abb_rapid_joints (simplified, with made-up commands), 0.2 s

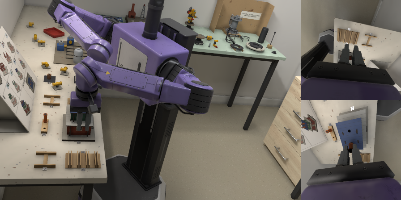R joints 115 8 83 104 -43 -106 65, 384 58 166, 18 -10 -98, -87 46 -21, 14. L joints 122 53 69 106 -36 -109 -33, 480 225 183, 0 0 -100, 89 -46 0, 15. Torso joints 675. Base. Camera 949 954 863, -61 -59 -53, -76 62 19
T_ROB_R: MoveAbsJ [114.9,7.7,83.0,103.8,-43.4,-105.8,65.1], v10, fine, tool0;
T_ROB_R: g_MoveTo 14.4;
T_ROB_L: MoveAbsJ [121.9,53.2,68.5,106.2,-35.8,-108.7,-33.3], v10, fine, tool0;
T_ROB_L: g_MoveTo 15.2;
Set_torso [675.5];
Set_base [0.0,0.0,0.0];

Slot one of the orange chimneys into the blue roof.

T_ROB_R: MoveAbsJ [114.2,7.6,82.8,104.1,-44.3,-105.5,65.3], v30, fine, tool0;
T_ROB_R: g_MoveTo 0.0;
T_ROB_L: MoveAbsJ [121.8,53.3,68.5,106.3,-35.9,-108.6,-33.3], v10, fine, tool0;
